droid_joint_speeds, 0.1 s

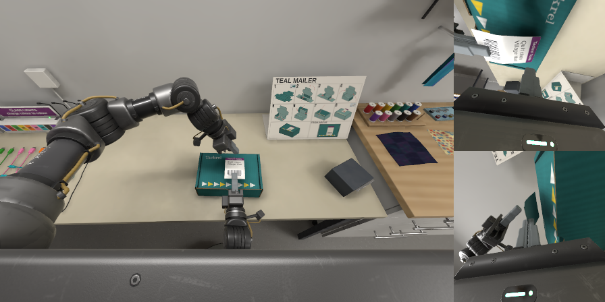R joints -10 1 -64 105 63 3 -102, 407 -28 126, 100 1 -1, -1 0 -100, 0. L joints 71 15 -79 92 -68 -8 69, 502 -33 162, -2 -50 -87, 100 -2 0, 0. Torso joints 857. Base. Head 0 55. Camera 122 0 702, 57 0 -82, 0 -100 0

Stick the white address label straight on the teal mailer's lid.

[0.02, 0.00, 0.05, -0.23, -0.04, 0.08, 0.21, 1.00, 0.00, 0.00, 0.00, 0.00, 0.00, 0.00, 0.00, 1.00, -0.001, 0.000, 0.000, 0.00, 0.00, 0.00]
